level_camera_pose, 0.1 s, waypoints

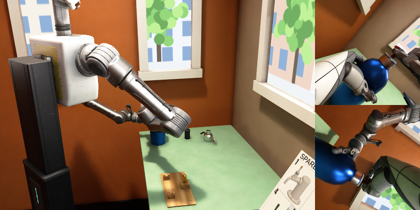R -25 557 1645, 65 7 75, -75 -4 66, 5, tips 16 35 133, 17 65 135, 7 49 68, -11 46 60. L -20 670 1652, 63 17 -76, -77 0 -64, 89, tips 10 4 135, 25 -101 135, 7 -102 135, -11 -103 131. Base. Camera 1564, -1 32 95, 100 3 0
R494639661565507575425496566005t500500500i500500500m500500500r500500500 L495667663563517424423500436089t500500500i500500500m500500500r500500500 B500500500

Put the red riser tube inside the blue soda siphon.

R494641661565508575425496566000t502518494i502483493 L495668663563517424423500436075t502469502i498525500m499513500r500506501
